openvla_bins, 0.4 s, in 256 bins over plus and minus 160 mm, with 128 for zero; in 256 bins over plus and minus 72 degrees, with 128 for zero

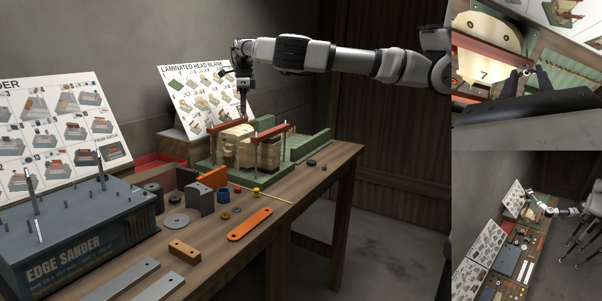R 68 -161 1185, 2 94 33, 7 -33 94, 37. Base. Camera 1248, -2 -94 -33

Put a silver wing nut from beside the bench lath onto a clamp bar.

127 140 132 128 128 128 62 128 128 128
